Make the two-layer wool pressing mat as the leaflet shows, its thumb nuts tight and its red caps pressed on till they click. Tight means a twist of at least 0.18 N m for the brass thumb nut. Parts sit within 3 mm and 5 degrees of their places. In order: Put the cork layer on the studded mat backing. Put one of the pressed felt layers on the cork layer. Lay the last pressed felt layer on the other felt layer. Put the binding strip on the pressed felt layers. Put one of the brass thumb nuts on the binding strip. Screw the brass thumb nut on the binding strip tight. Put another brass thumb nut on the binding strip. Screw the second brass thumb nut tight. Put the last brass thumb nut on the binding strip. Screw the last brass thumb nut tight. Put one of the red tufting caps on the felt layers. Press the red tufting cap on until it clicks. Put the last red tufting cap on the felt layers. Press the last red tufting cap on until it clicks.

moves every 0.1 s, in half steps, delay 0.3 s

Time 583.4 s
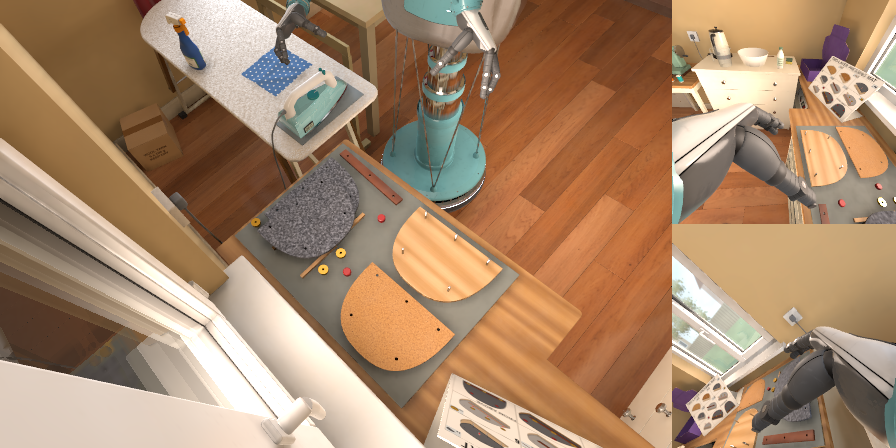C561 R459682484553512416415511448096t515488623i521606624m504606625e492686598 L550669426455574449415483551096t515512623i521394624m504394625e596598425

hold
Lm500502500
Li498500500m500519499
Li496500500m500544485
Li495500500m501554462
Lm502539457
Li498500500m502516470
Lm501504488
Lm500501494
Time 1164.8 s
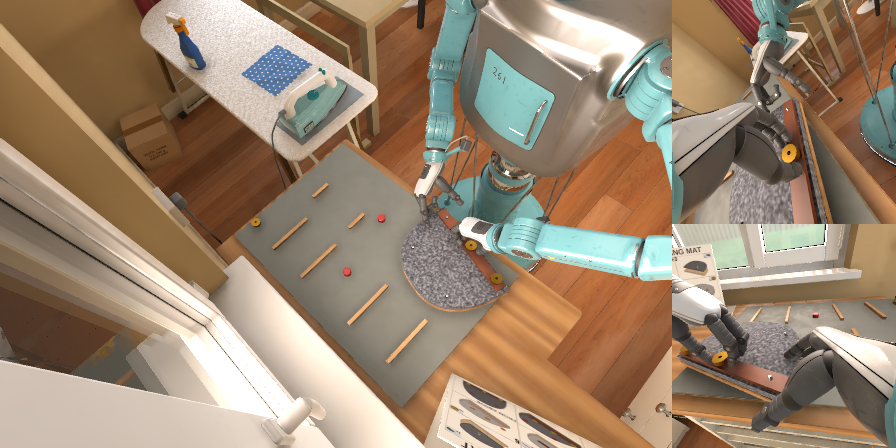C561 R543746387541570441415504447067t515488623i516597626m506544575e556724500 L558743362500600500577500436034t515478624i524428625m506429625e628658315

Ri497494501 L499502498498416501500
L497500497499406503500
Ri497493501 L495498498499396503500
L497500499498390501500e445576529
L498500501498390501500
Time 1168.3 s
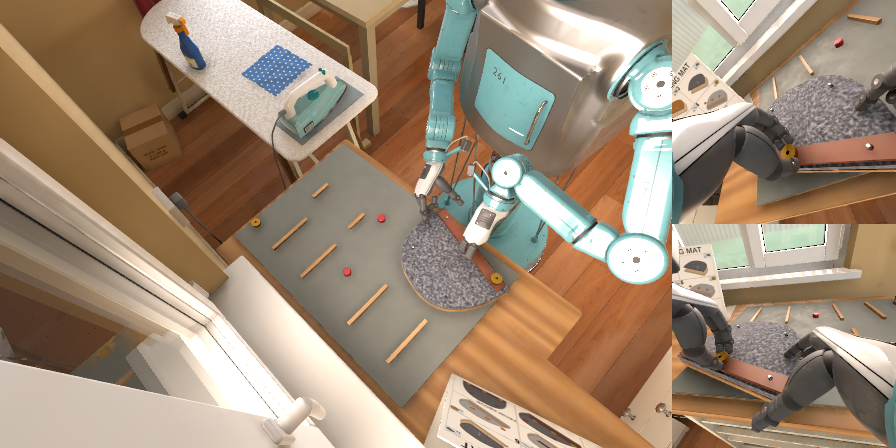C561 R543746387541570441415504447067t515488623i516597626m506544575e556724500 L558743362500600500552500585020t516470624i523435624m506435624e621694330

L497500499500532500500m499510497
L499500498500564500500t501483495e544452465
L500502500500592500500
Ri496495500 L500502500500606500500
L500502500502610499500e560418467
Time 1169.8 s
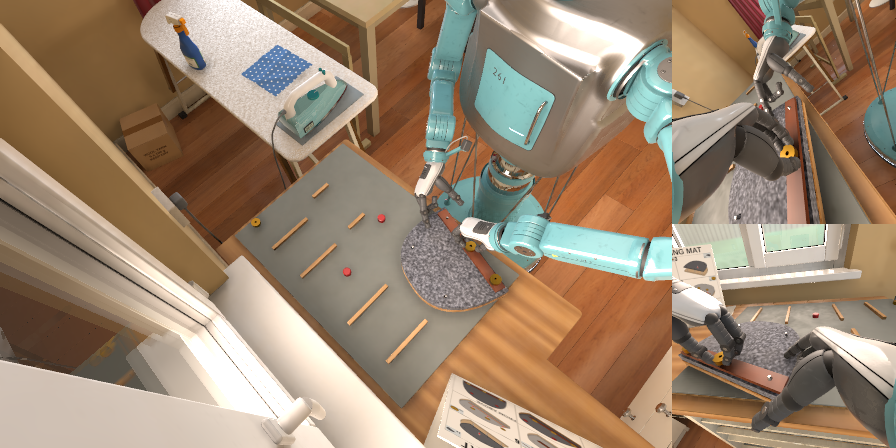C561 R543746387541570441415504447067t515488623i515596626m506544575e556725500 L558743362500600500574500433019t516470624i523437624m505436624e631661316

L498502501502598499500
Ri497495500 L497500503502608499500
Ri497496500 L497500503501612497500
Ri497497500 L497500503501612497500e399506530
L497500503499612498500
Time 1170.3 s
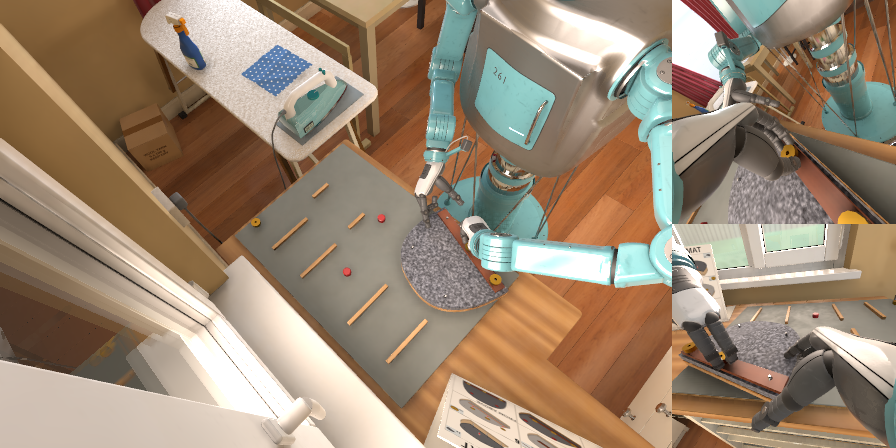C561 R543746387541570441415504447067t515488623i515596626m506544575e556724500 L558743362499600500510500401018t517470624i524437625m505436625e620665317

L498500505499612498500t496482494e410496538
L498500505499614498500
L498500505501614497500e424484541
Ri497497500 L500500504501612497500
L500500504499612498500e447480533
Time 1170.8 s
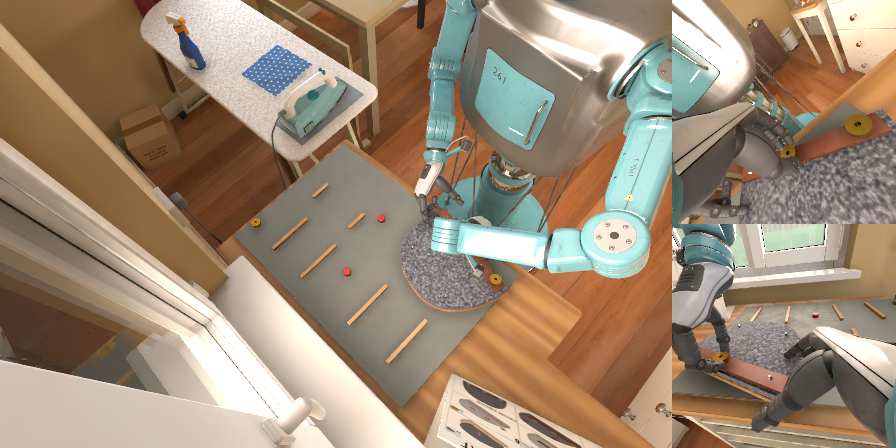C561 R543746387541570441415504447067t515488623i515596626m506544575e556724500 L558743361499600500422499438019t517470624i524437625m506436625e597666324

L500500504499612498500t497484495m500507497
L500500504499592498500t499493498i500502499m500503499
Ri497497500 L502500504499564498500t500501500i500499500m500501500
L503500503500524500500m500499500
L502500504500486500500t499502500i500499500e500498500
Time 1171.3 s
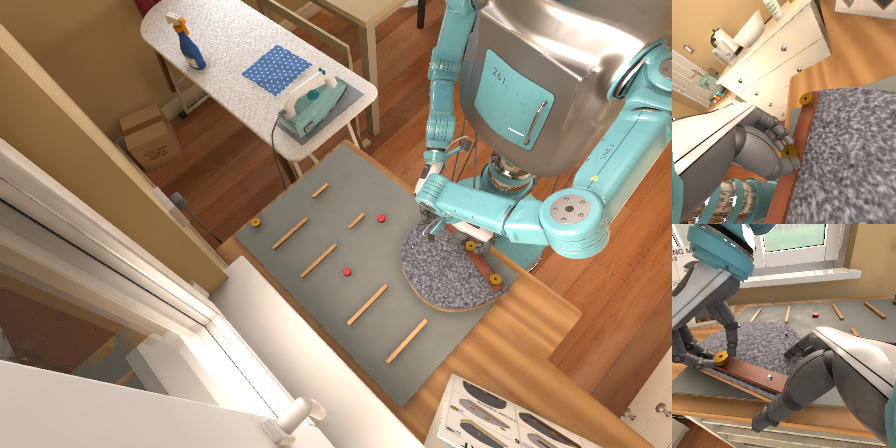C561 R543746387541570441415504447067t515488623i515596626m506544575e556725500 L557743362500600500405500532019t516470624i524437625m506435625e582662333

L501500502500446500500i500498500m500498500
L500500500500416500500t500503500i500496500m500496500
L502502499500398500500t500505500i499494500m500495500e533516476
Ri498496501 L502502499502394499500i500496500
L500502500502392499500t499503500m501498500
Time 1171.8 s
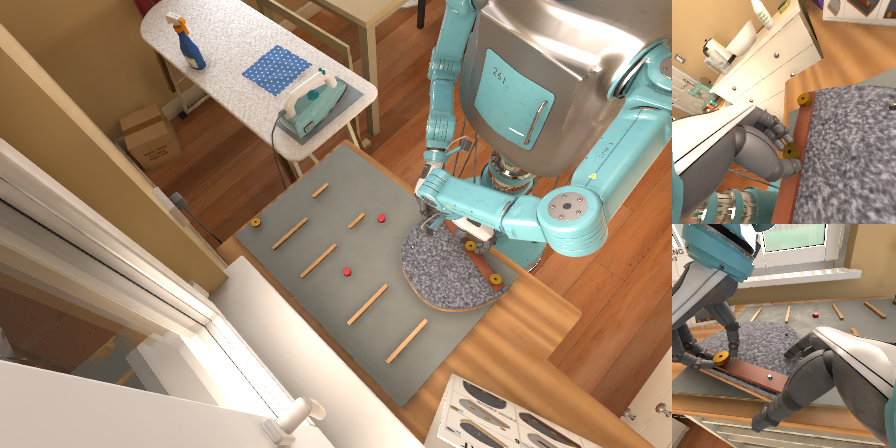C561 R543746387541570441415504447067t515488623i516597626m506544575e556724500 L557743362499600500403499524025t516473624i524434625m506433625e581662334

Ri497495501 L499500498500392500500e561506466
Ri497496500 L499500498500394500500
L500500500500394500500
Ri497497500 L502502499501394502500e587500465
L500500500501394502500
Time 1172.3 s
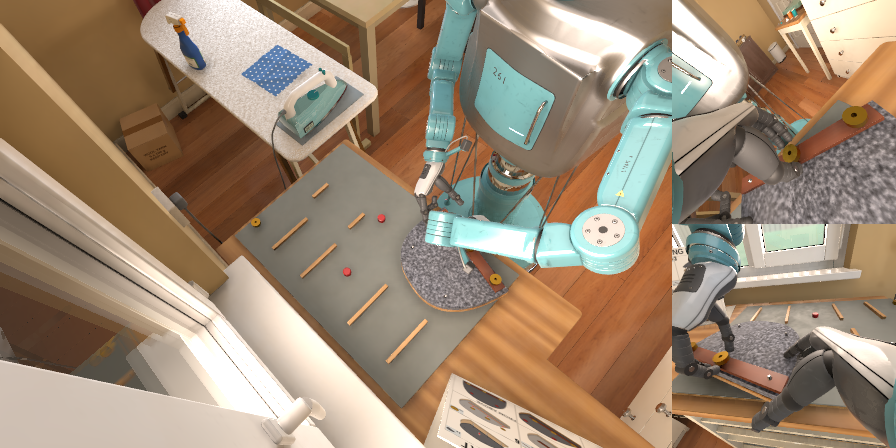C561 R543746387541570441415504447067t515488623i516596626m506544575e556724500 L558743362500600499426500433034t515478624i524429625m506429625e593665326

L500500500501394502500e590490475
L500502500501394502500
L500502500501402502500
L503502501501416502500e555480491
L500500500501426502500
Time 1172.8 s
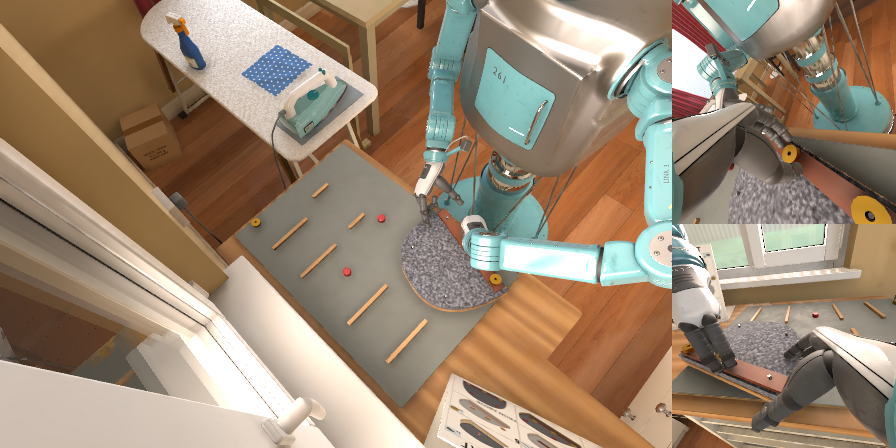C561 R543746387541570441415504447067t515488623i516597626m506544575e556724500 L557743362500600499514499401034t515478624i524429625m507429625e615665318

L501500502501430502500e541500499
Ri496497500 L500500504502432499500e549530506
L500500504502432499500e554552513
L499500498500424500500e550562519
L498502496498414501500
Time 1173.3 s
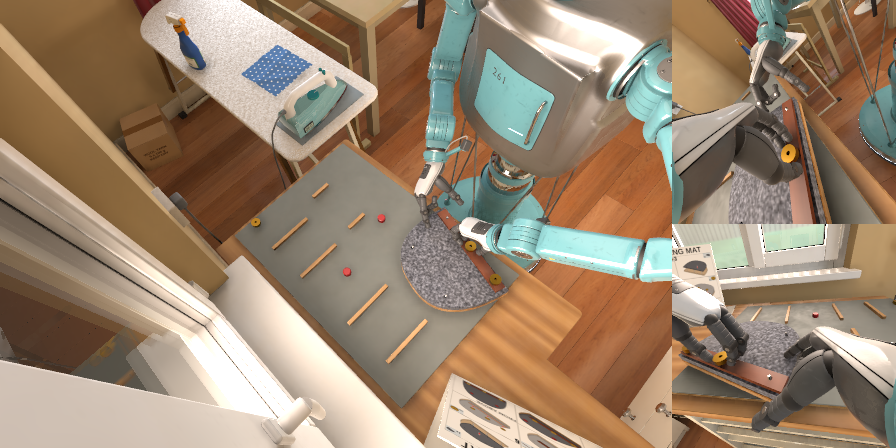C561 R543746387541570441415504447067t515488623i516597626m506544575e556725500 L558743363500600499576499435034t515478624i524429625m507429625e630662316

L498500496498404501500
L495498498499398503500
L495498498499394503500
L497500499498392501500
L499502498498400501500
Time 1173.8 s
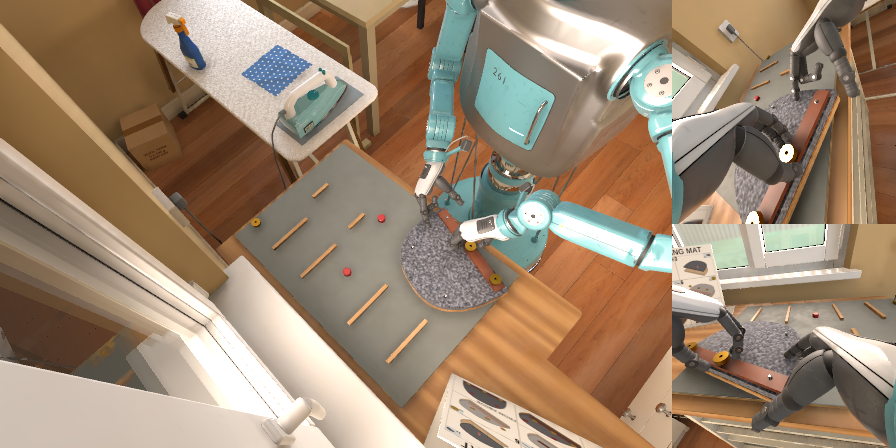C561 R543746387541570441415504447067t515488623i516597626m506544575e556725500 L558743363501600500600499505034t515478624i524429625m507429625e639676320

L500502500498426501500
L500502500499454498500
hold
L500502500499494498500
hold
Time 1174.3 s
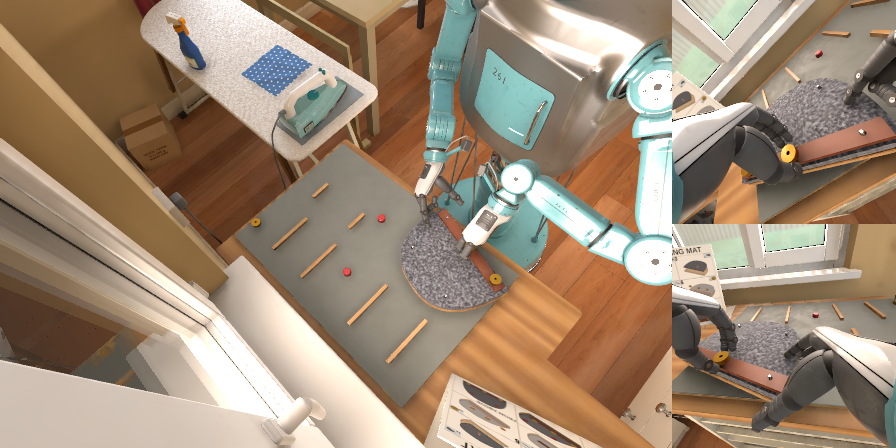C561 R543746387541570441415504447067t515488623i516597626m506544575e556725500 L557743362499600501565500576034t515478624i524429625m507429625e629695330

hold
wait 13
Lt500496500i500502500m500503500
Lt500490500i500508500m500509500
Lt500497500i499500500m500501500
Lt501492498i499503500m500503499
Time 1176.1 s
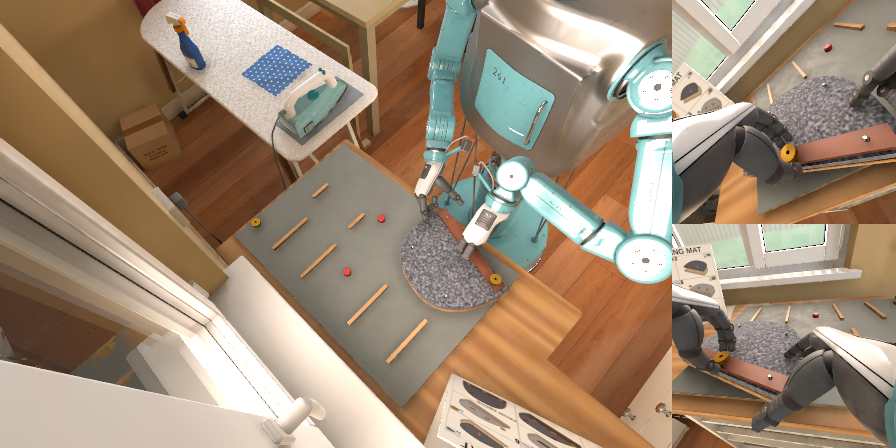C561 R543746387541570441415504447067t515488623i516597626m506544575e556725500 L557743362500600500560500580034t515478624i524429625m507429625e626697332

Lt501489497i499504499m499505498
Lt501491498m500505499
Lt500494499i500502500
Lt500492498i500503499
L498500501500504500500t501490497i500504499m500505498
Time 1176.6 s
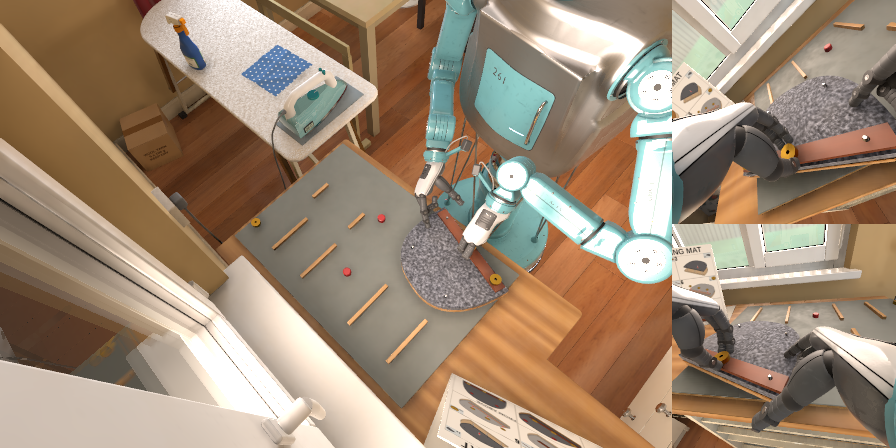C561 R543746387541570441415504447067t515488623i516597626m506544575e556725500 L558743362500600500560500580021t516470623i523434625m506434625e626697332

L498500501500518500500t501489497m499506498
L497500499500540500500t501488497i499505499m499507498e525464473
L499500498500572500500
Ri497497500 L499500498500596500500t501487497
L500500500500606500500t501484496i499505499m500507498
L500502500502606499500t501483494i499506498m500508497
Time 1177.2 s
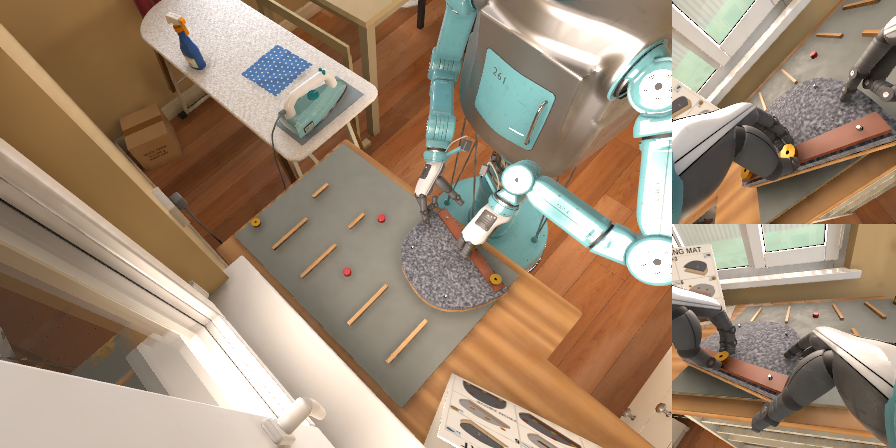C561 R543746387541570441415504447067t515488623i515597626m506544575e556724500 L557743362500600500576500566019t516470624i523436625m506435625e629694329

L500502500502600499500t501482494e516432473
L498502501502592499500
Ri497496500 L498500501503582501500t500483494e477448482
L498500501503576501500
L498500501502572499500
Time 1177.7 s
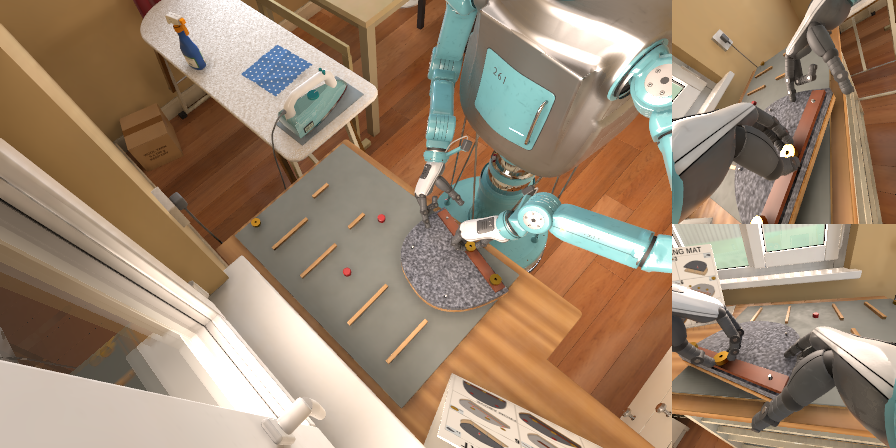C561 R543746387541570441415504447067t515488623i516597626m506544575e556724500 L558743362501600499598499480019t516469624i523436624m505435625e640675320

Ri497495501 L498500501502574499500
L498502501502578499500
Ri497494501 L496500502502584499500
L497500503500594500500
L497500503500604500500
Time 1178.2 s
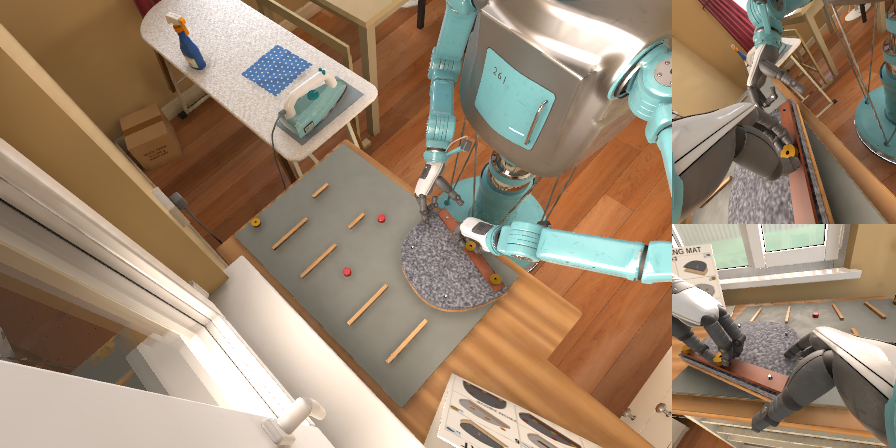C561 R543746387541570441415504447067t515488623i516597626m506544575e556724500 L558743362500600500563500422019t516470624i523437624m505435625e632666317

L497500503501608497500e405510518
L497500503501610497500
L500500504499610498500
L500500504499610498500t498482494e410500534
L500500504499610498500
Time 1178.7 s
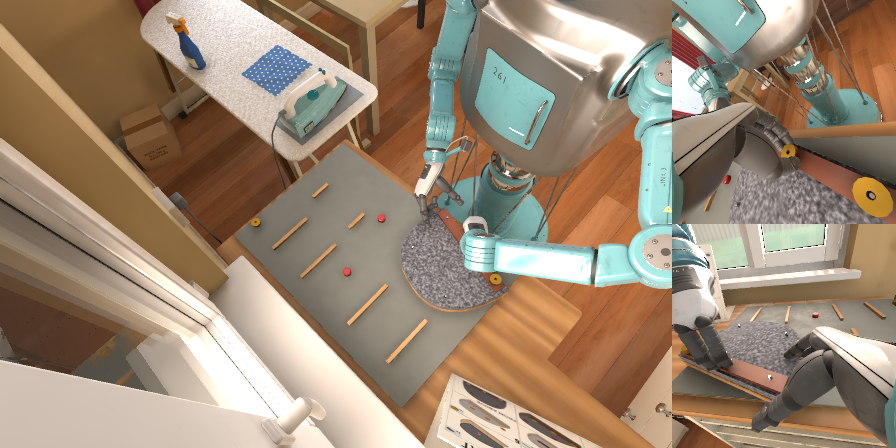C561 R543746387540570441415504447067t515488623i516596626m506544575e556724500 L558743362499600500480500402019t517470624i523436624m506436625e615669319

L500498504499610498500e420484536
Ri497496500 L500498504499610498500
L500500504497610499500e440484533
L500500504497610499500
L501498502497606499500t498487496i500505499m501505498
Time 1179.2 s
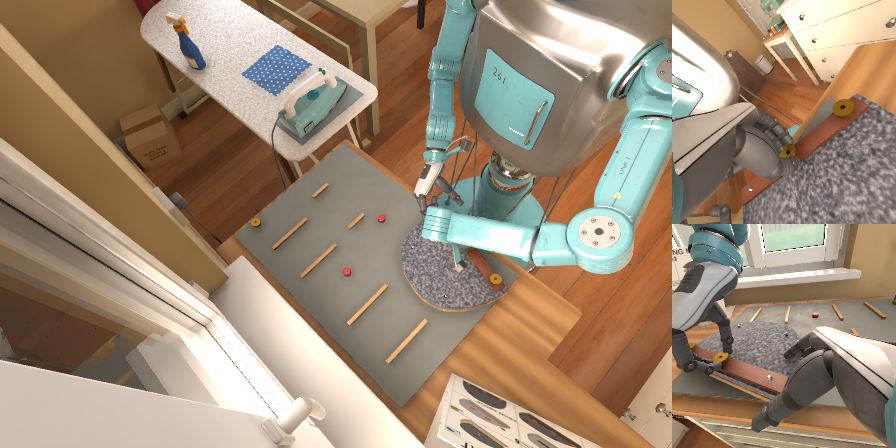C561 R543746387540570441415504447067t515488623i516596626m506544575e556724500 L557743362499600501407499462019t517470624i523436624m506436625e593668327

Ri497495501 L501498502499582498500t499496499i500502500m500502500
L501498502499552498500t500501500i500499500m499500500
L501500502497510499500t500501500i499499500m499499500e492494506
L501500502497472499500t500502500i499498500m500498500
L500500500498432501500t500502500i500498500m500497500
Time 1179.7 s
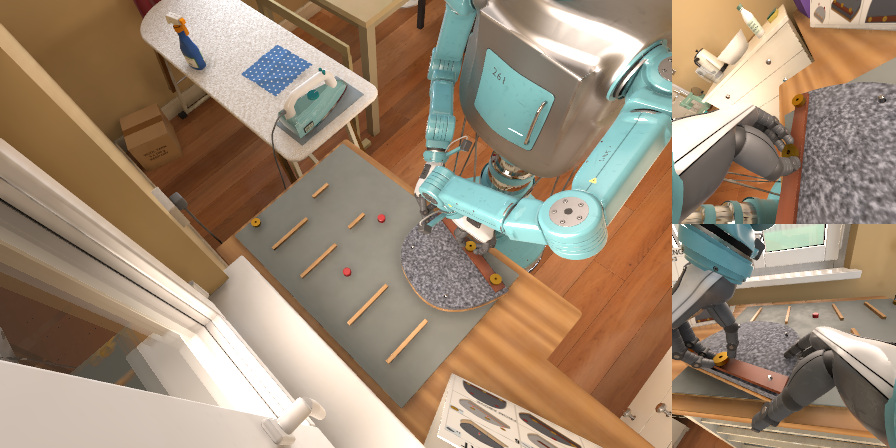C561 R543746387541570441415504447067t515488623i516596626m506544575e556725500 L557743362500600501411499545020t517470624i524435625m506435625e582664333

Ri497496500 L502502499500404500500t499505500i500495500m500496500
L501502497500390500500i500495500m501496500e539516476
Ri497497500 L501500497500388500500t499504500i500497500
L500500500500388500500
L500502500502388499500t499501500e570510464
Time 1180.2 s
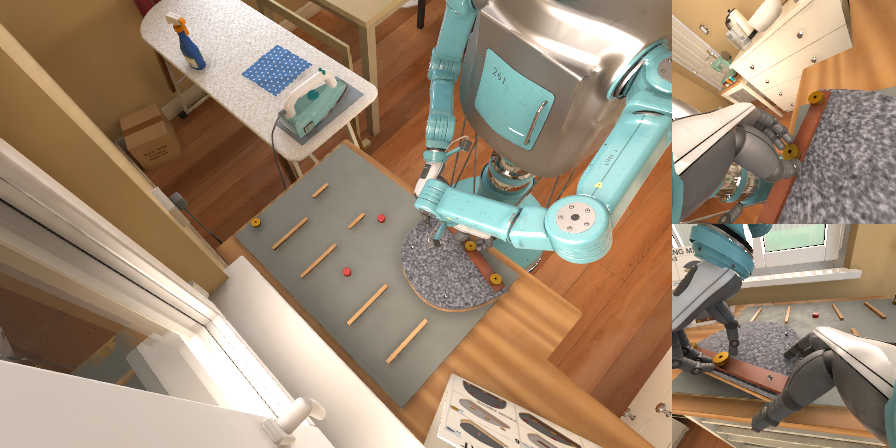C561 R543746387541570441415504447067t515488623i516596626m506544575e556725500 L558743362500600500400500497029t517475624i523430625m505431625e585666332

L500502500502388499500
L500500500501388502500e588496462
L502500499501388502500
L502500499501388502500
Ri496497500 L500502500500388500500e594486480
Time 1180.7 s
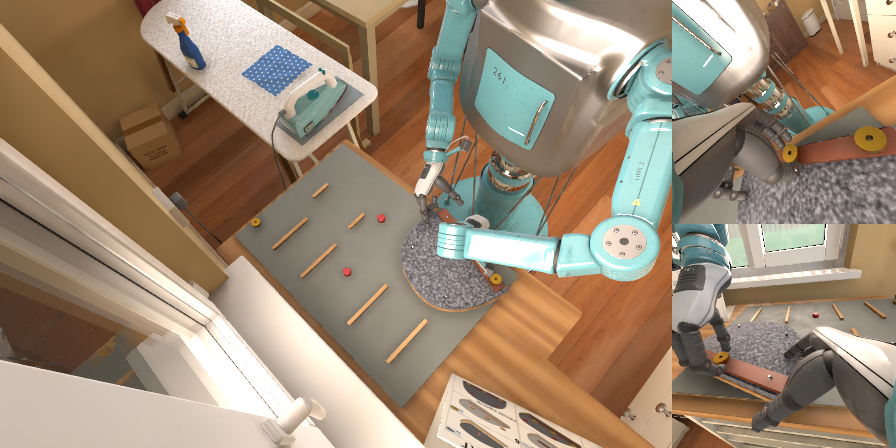C561 R543746387541570441415504447067t515488623i516597626m506544575e556724500 L558743362501600500451500413034t515478624i523429625m506429625e601669323

L500502500500390500500
L500500500499402503500
L501500502499418503500
L500498504501426502500e547508503
L500500504503424501500e551536512
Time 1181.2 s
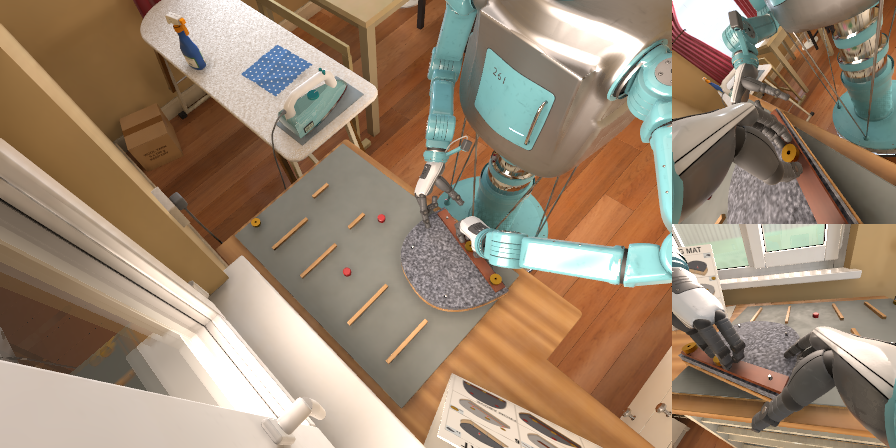C561 R543746387541570441415504447067t515488623i516597626m506544575e556725500 L558743362501600499549499413034t515478624i523429625m506429625e625666317

L499500503501422502500e552554518
L498500501501420502500e542562525
L499500498498410501500
L498500496498400501500
L495500498499392503500
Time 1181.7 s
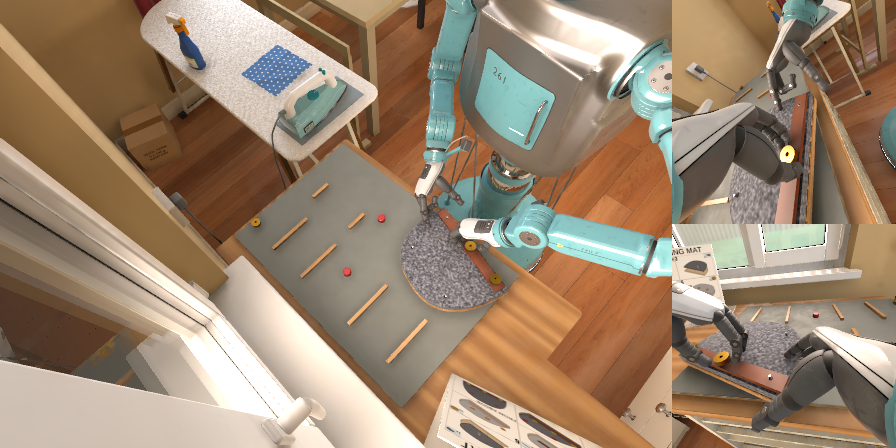C561 R543746387541570441415504447067t515488623i515597626m506544575e556724500 L558743363501600500593499464034t515478624i523429625m506429625e638671318

Ri497496500 L495500498499388503500
L497500499498386501500
L500500500499388498500e418580557
L501502502499412498500
L500500500497440499500
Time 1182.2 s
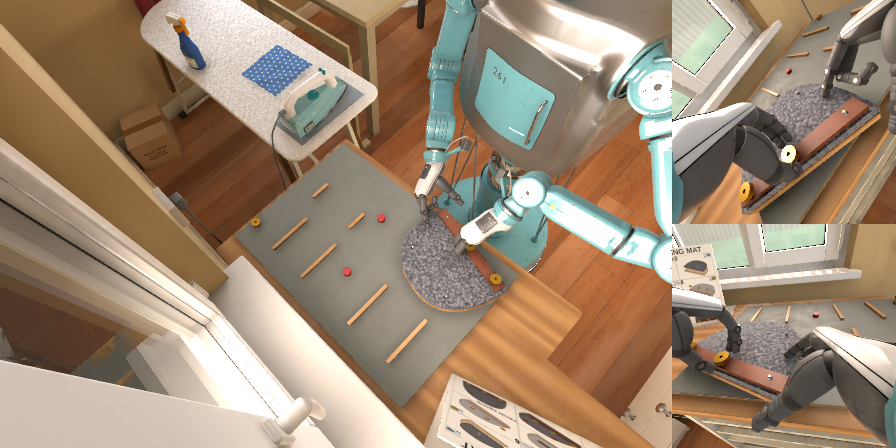C561 R543746387541570441415504447067t515488623i515597626m506544575e556724500 L557743362499600501584500554034t515478624i523429625m506429625e637690327

Ri497495501 L503502501498470496500
L501502502499490498500
hold
hold
hold
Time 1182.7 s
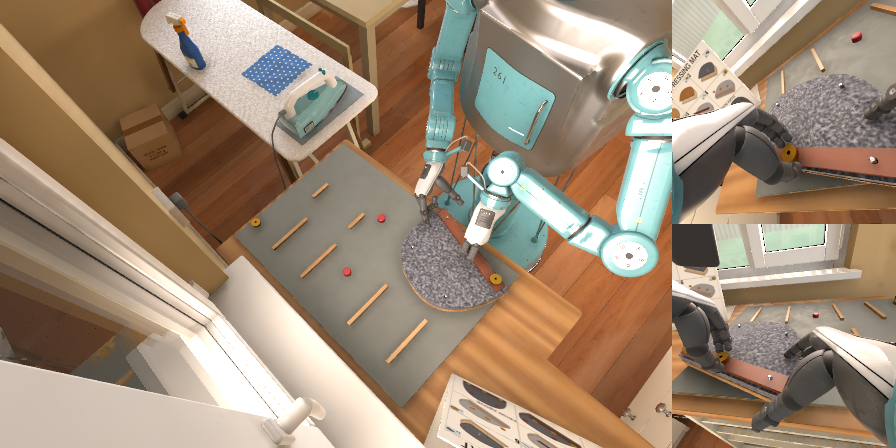C561 R543746387541570441415504447067t515488623i516597626m506544575e556724500 L557743362500600500541500591034t515478624i523429625m506429625e623704338

hold
hold
Ri497496500
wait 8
Ri497495501
hold
hold
hold
Ri497496500
Ri497497500
hold
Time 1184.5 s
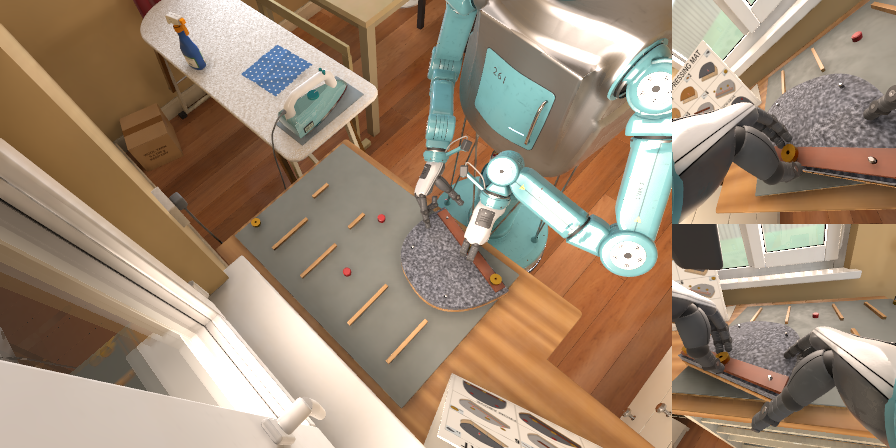C561 R543746387541570441415504447067t515488623i516596626m506544575e556724500 L557743362500600500541500591034t515478624i523429625m506429625e623704338

hold
Ri497498500
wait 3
Ri496498500
hold
hold
Ri496498499
Ri496499499
hold
hold
Ri497498500
Ri497497500
Ri497496501
hold
Ri497495501
hold
hold
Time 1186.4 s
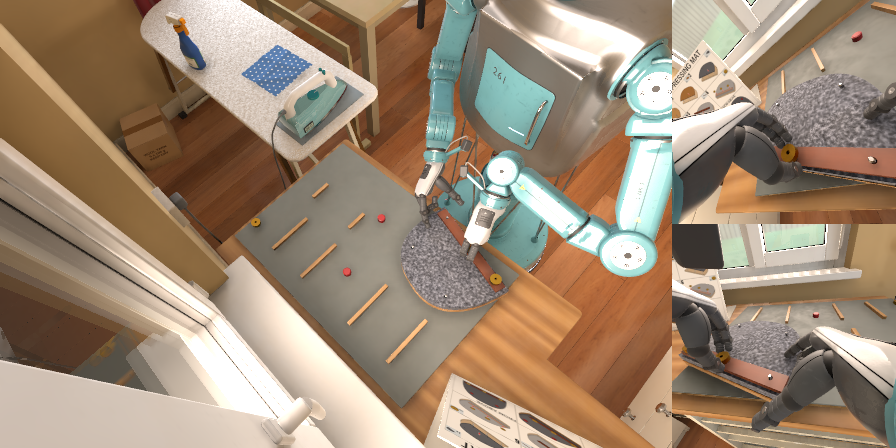C561 R543746387541570441415504447068t515488623i516597625m506544575e556724500 L557743362500600500541500591034t515478624i523429625m506429625e623704338

Ri496496500
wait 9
Lt500499500m500502500
Lt500494500i501506500m500507500
Lt500489500i501511500m500512500
Lt500490500i500511500m500505500
L500500500t500499499i499499499m500502498
Lt501488496i499501498m500506496
Ri497496500 Lt502478491i498507496m499512494
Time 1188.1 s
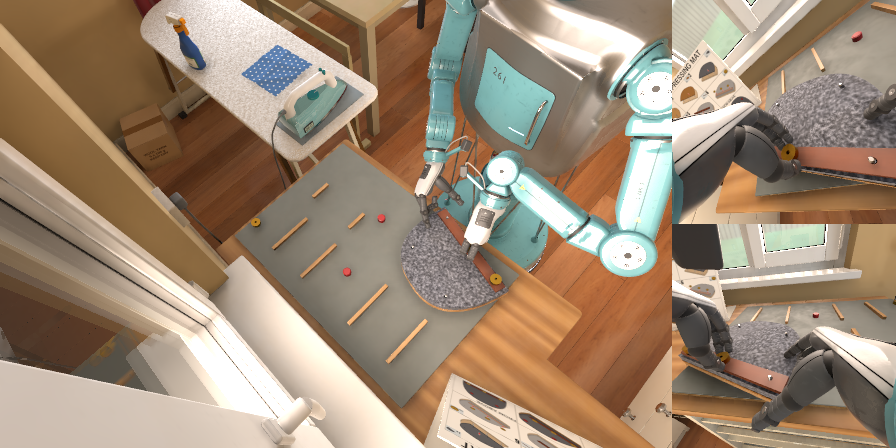C561 R543746387541570441415504447067t515488623i515597626m506544575e556724500 L557743362500600500540500591023t515472624i524434625m506434626e623704338

Lt501483494i499507498m499510496
Lt501483494i499508498m500512496
Lm500512496
Lt501483495
Ri497495501 L500500500500512500500
L500500500500528500500e515478476
Ri497494501 L499500498500556500500
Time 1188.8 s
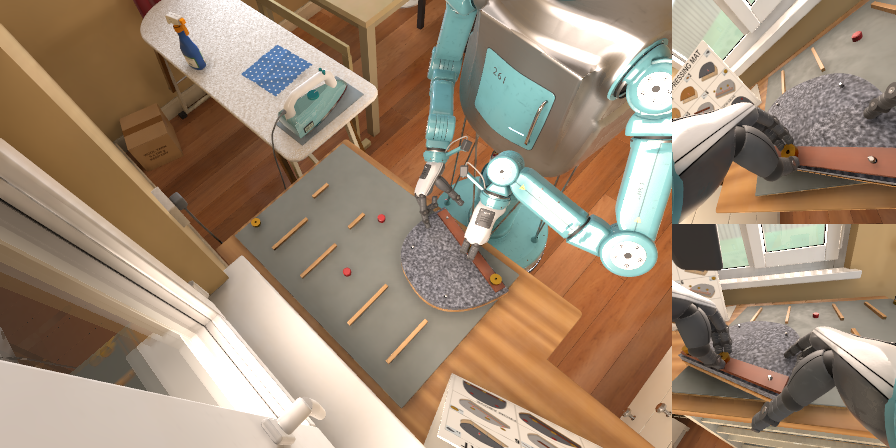C561 R543746387541570441415504447067t515488623i516597626m506544575e556724500 L558743362500600500541500591019t516469623i524436624m506435625e623704338

L499500498500584500500
L499500498502598499500t501480493
Ri497495500 L499500498502602499500t501477491i499509497m500512495
L499500498500604500500t501474490i498510497m500514494e549416458
L500500500500604500500t501473489i498511497
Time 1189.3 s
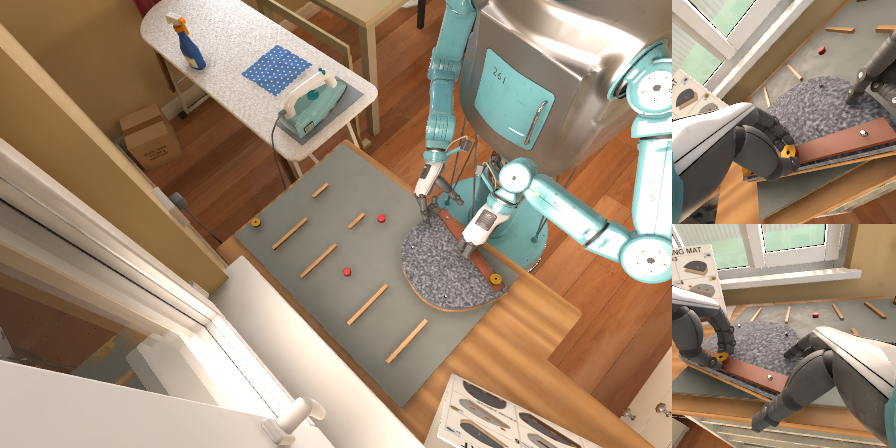C561 R543746387541570441415504447067t515488623i516596626m506544575e556724500 L558743362500600500572500570019t516470624i524437624m506436625e630696331

L497500499502598499500
L497500499503592501500
L497500499503584501500e474450481
L497500499502580499500
Ri497494501 L496500500502578499500
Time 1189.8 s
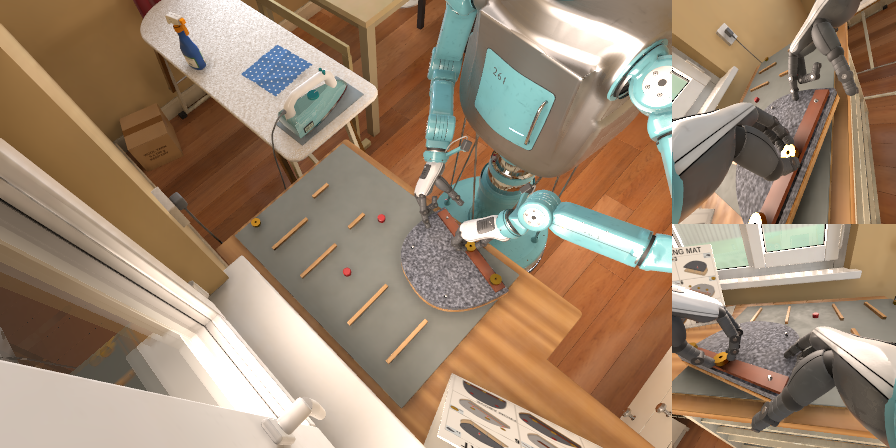C561 R543746387541570441415504447067t515488623i516596626m506544575e556724500 L558743362501600499599499485018t515469624i523437624m506436625e641676321

L496502500500580500500
L496500500500586500500
L496500502502592499500
L496500502502598499500
L495500502502602499500
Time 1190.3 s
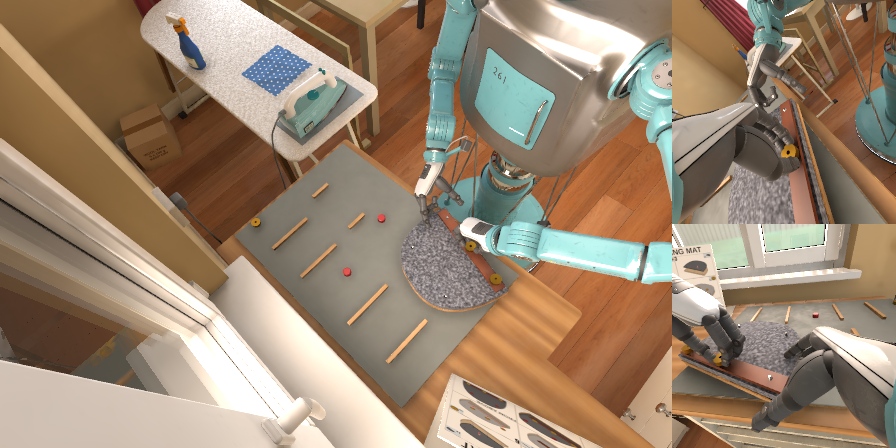C561 R543746387541570441415504447067t515488623i516596626m506544575e556724500 L558743362500600499563499423018t515470624i524437624m507436625e632668317

L495500502499604498500e403506519
L495500504499606498500
L497500503499606498500
L497498503499592498500
Ri497495500 L497498503499568498500e444494523
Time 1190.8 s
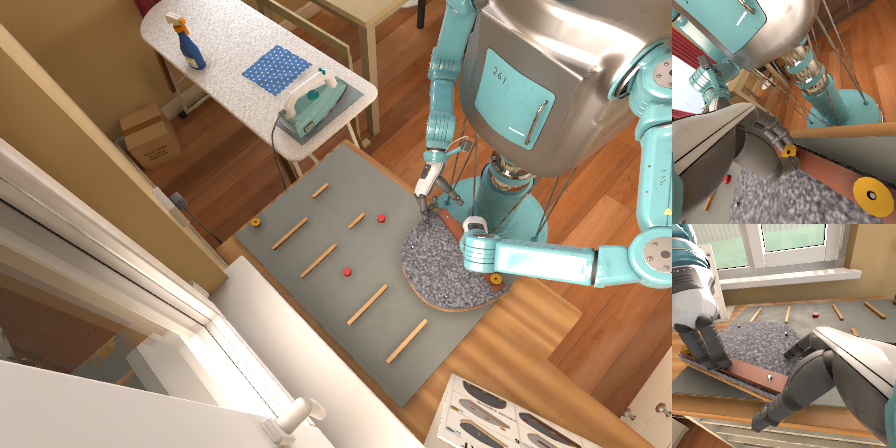C561 R543746387540570441415504447067t515488623i516596626m506544575e556724500 L558743362499600500481500402018t516470624i524437625m507436625e613671320

L497500503499542498500
Ri496496500 L499500503500520500500
hold
Ri496495501 Lt497474489
hold
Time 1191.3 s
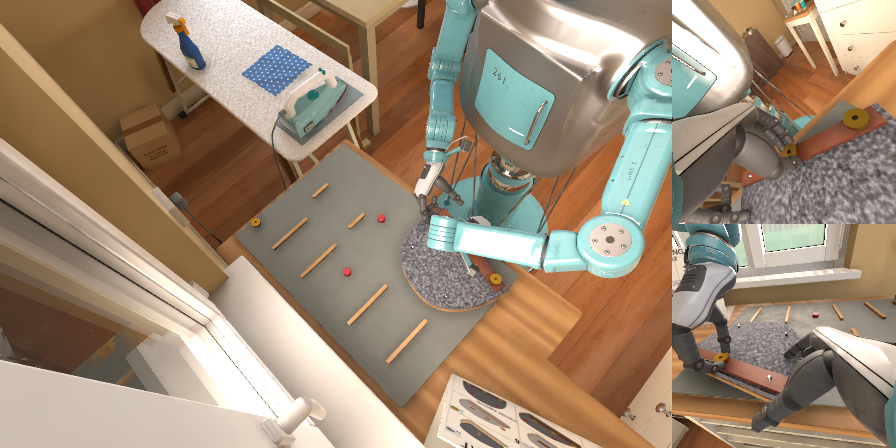C561 R543746387541570441415504447067t515488623i516596626m506544575e556724500 L557743362500600501422500437018t518469624i524436625m507436625e597671326

hold
Ri497495500
Ri497496500
Ri497497500
hold
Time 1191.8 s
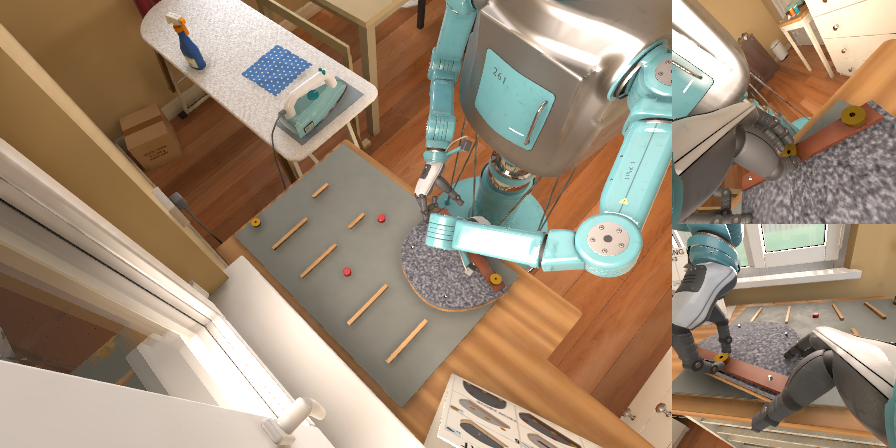C561 R543746387541570441415504447067t515488623i515596626m506544575e556724500 L557743362499600501421500439018t517469624i524436625m507436625e597671326

Ri497497500
Ri497497500
hold
Lt496474489m499513495
Ri497497500
hold
L498498505499508498500
L498498505499518498500
L498500505500524500500
L500500504500524500500
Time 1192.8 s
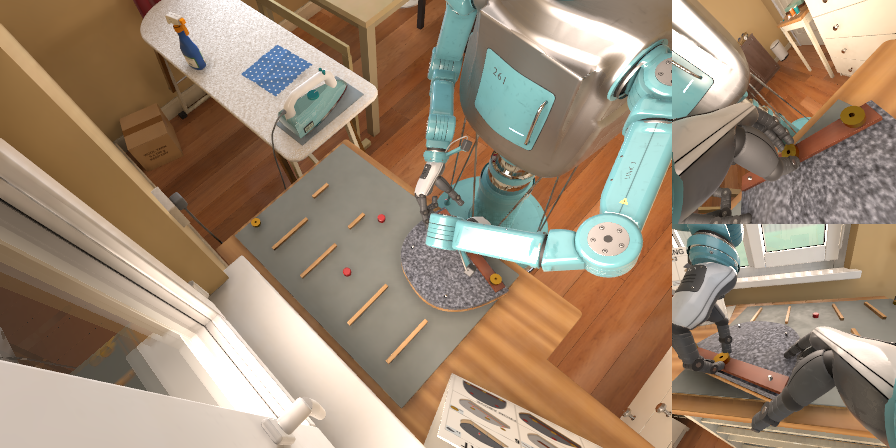C561 R543746387541570441415504447067t515488623i515596626m506544575e556724500 L557743362500600501421500439018t516469623i524436625m506436625e597671326

L500498504500516500500
hold
Ri497496500
L498500505497502499500
Ri497496501
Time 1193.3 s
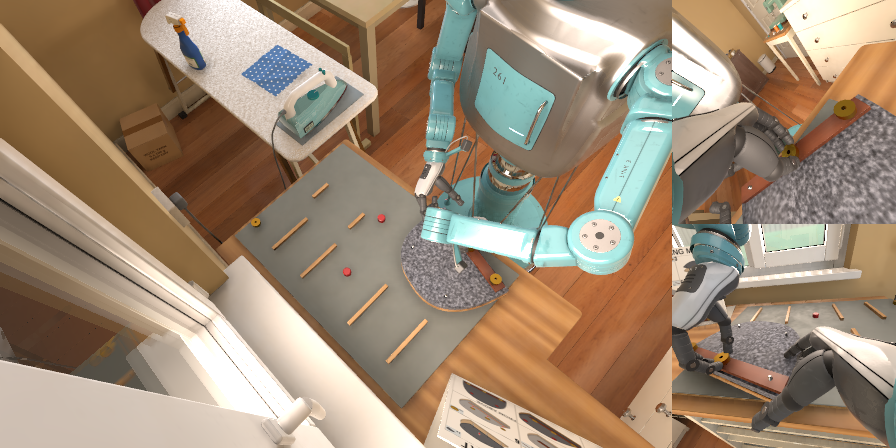C561 R543746387541570441415504447067t515488623i516596626m506544575e556724500 L557743362500600501412500452018t516469623i524436625m506436625e594671327

Ri497495501
hold
Lt496474489
hold
Ri497496500
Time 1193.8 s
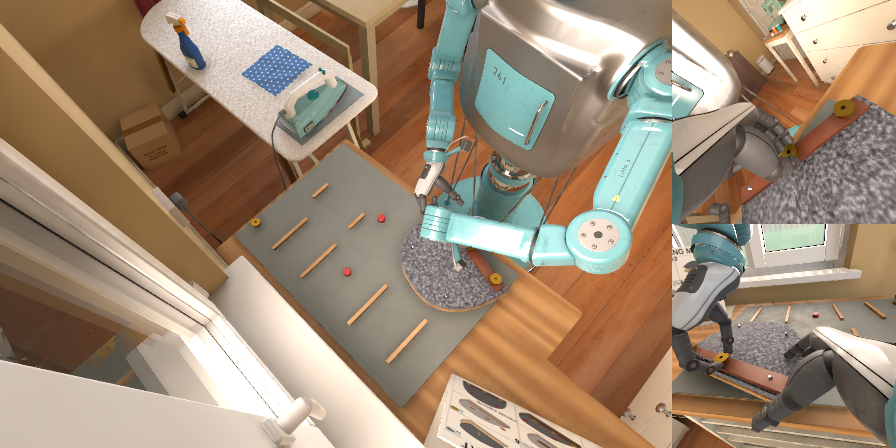C561 R543746387541570441415504447067t515488623i515596626m506544575e556724500 L557743362500600500412500453018t516469623i524436625m506436625e593671328

hold
Ri497497500
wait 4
L499498503500508500500
Ri497496500 L499498503500514500500
L500500504500516500500
L500500504500514500500
L500498504500510500500
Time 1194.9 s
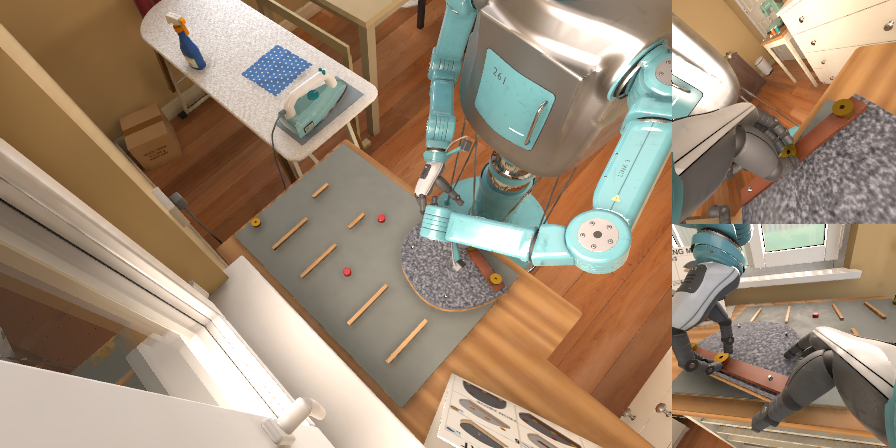C561 R543746387541570441415504447067t515488623i516596626m506544575e556724500 L557743362500600500410500456018t516469623i524436625m506436625e593671328

Ri497495501 Lt495474489
hold
hold
hold
hold
